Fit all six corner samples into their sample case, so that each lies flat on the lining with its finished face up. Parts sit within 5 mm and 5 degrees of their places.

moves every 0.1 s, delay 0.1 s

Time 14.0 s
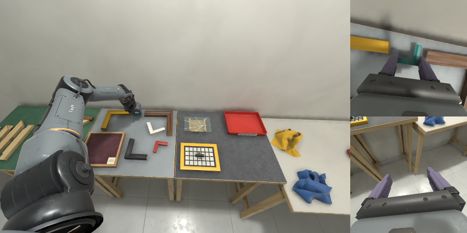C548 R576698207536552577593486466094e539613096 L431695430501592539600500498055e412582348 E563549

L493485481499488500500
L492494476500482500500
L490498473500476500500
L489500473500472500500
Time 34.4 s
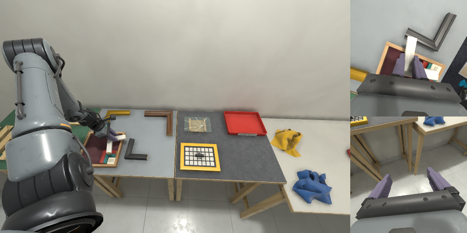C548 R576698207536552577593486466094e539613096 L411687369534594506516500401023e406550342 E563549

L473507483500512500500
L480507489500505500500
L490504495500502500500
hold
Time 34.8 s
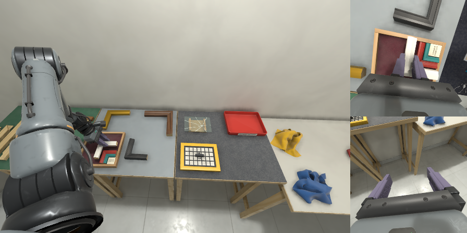C548 R576698207536552577593486466094e539613096 L400690362535594500500500400023e406555343 E563549

L500500500500500501500
hold
hold
L500506501
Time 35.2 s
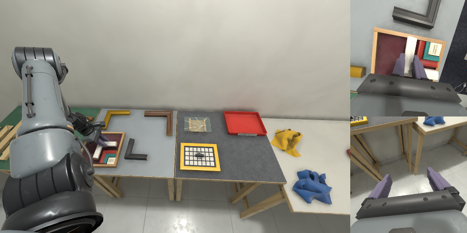C548 R576698207536552577593486466094e539613096 L400690362534594500500500400023e406556343 E563549

L500513501
L500517500
L500517500
L500512501
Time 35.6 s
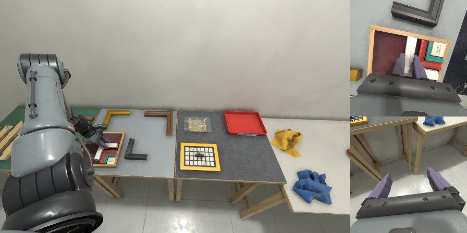C548 R576698207536552577593486466094e539613096 L400696362534594500500500400023e405560344 E563549

L500507501
L500503500
hold
L500501500
hold
L500501500500500500510
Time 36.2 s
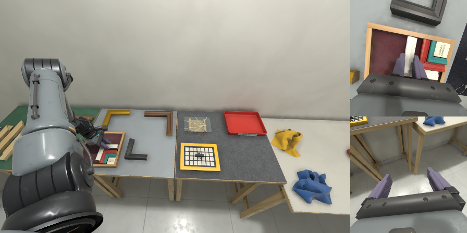C548 R576698207536552577593486466094e539613096 L400698362534594500500500400023e405564344 E563549

L500501500500500500506
hold
hold
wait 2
L500498500
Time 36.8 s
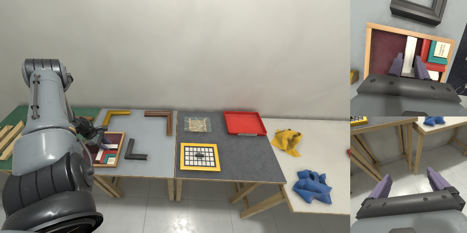C548 R576698207536552577593486466094e539613096 L400699362534594500500500400033e405564344 E563549

L500491500
L501483499
L506480498499498501500
L511481497498495501500
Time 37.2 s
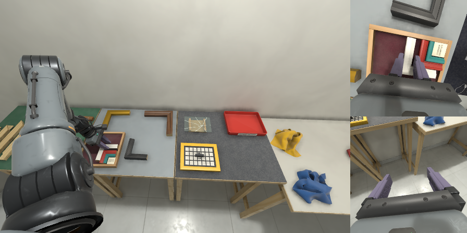C548 R576698207536552577593486466094e539613096 L400695362534594500500500400029e405560344 E563549

L513487496497490502500
L513494495495485503500
L513498495493480504500
L512500496493475506500e499489496
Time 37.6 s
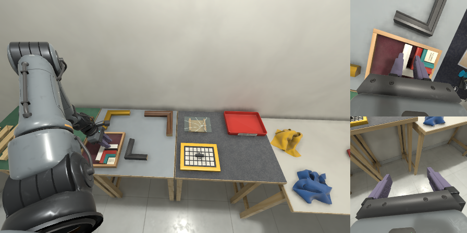C548 R576698207536552577593486466094e539613096 L406689360531595500515495401029e407551343 E563549

L511500496493471506500e497490495
L510499496493470506500
L510500496493469507500
L510500497494469507500
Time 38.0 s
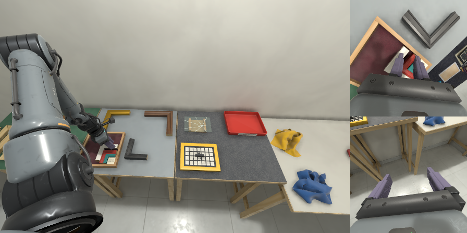C548 R576698207536552577593486466094e539613096 L411689359522598501555488417029e406547341 E563549

L510500496495469506500
L510499496495469506500
L510499497496469506500
L509499497498468507500
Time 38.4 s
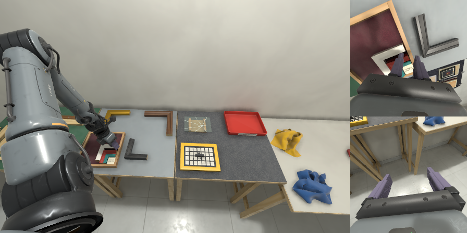C548 R576698207536552577593486466094e539613096 L415689357512599501588490454029e406545340 E563549

L509500496498468507500
L510500496499469506500
L510499496500468506500
L510499496500468506500
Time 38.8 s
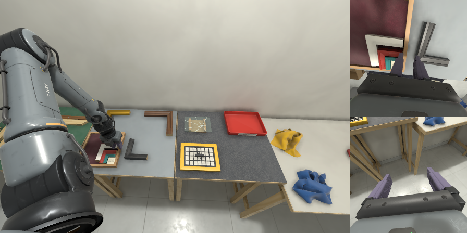C548 R576698207536552577593486466094e539613096 L419688355501600501600499501029e405545340 E563549

L510500496501468506500
L510500496502468507500
L509499497503469507500
L510499497504469506500
